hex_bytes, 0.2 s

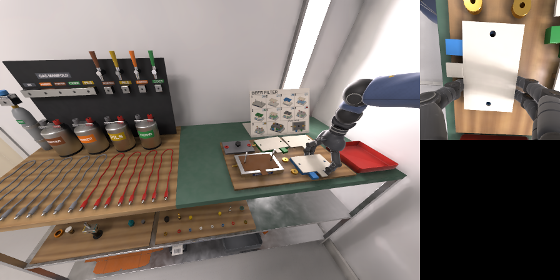R 541 507 507, 0 100 1, -13 -1 99, 98, tips 0 -62 177, 15 58 178, -15 58 178. Base. Camera 540, 0 59 81, 100 1 0

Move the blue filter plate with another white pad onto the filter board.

7FC7FF7F78008008005D98007268078008B780C8008BD80B800800800
